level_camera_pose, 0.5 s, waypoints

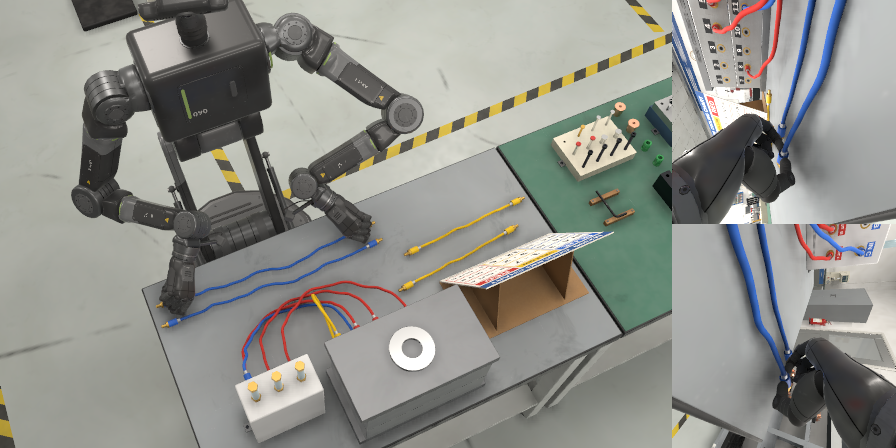R -436 1733 737, -66 70 -28, 40 0 -92, 3, tips 18 33 105, 18 60 107, 7 44 67, -10 40 59, -21 40 54. L 68 1733 955, 65 71 26, -42 6 90, 3, tips 17 -33 106, 18 -59 108, 7 -44 66, -10 -40 59, -21 -39 53. Base. Camera 1745, -1 87 49, 100 1 0
R391933434434570472540500408003t500500500i500500500m500500500r500500500l500500500 L517933489565571526458506590003t500500500i500500500m500500500r500500500l500500500 B500500500

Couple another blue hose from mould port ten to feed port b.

R404921427438565455565510425000t500503498i501494497m500501496r500502497l500502497 L520923474566575497487516598000t501493497i502509496m500499496r500499498l500499499
